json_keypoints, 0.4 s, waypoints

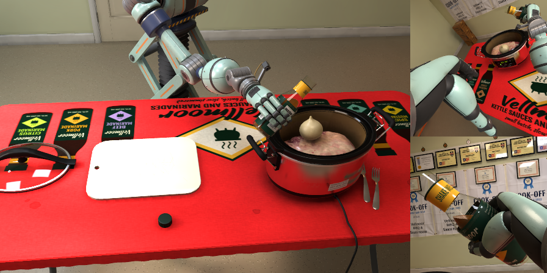R 826 -403 312, 87 2 -50, 35 -74 57, 31, tips 15 22 122, 20 71 124, 4 63 125, -13 70 121. L 382 -48 515, 0 0 -100, -100 0 0, 96, tips 15 12 123, 21 -106 124, 4 -106 125, -13 -107 122. Camera 1198 -1227 956, -48 61 -63, 77 64 2
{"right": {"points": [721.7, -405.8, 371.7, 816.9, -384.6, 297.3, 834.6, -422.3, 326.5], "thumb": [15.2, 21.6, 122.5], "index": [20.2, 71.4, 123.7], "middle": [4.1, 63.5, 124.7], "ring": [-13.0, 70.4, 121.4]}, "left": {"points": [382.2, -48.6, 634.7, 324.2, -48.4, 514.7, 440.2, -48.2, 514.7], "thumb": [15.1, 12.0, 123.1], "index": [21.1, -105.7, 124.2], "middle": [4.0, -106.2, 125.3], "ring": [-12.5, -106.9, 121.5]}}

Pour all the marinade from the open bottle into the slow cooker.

{"right": {"points": [749.8, -357.3, 375.9, 841.0, -356.1, 295.9, 855.6, -378.2, 320.2], "thumb": [18.5, 54.1, 113.1], "index": [20.1, 52.4, 119.7], "middle": [4.8, 53.2, 120.8], "ring": [-12.5, 63.3, 119.6]}, "left": {"points": [381.3, -48.4, 634.9, 323.4, -48.3, 514.8, 439.4, -48.1, 514.9]}}
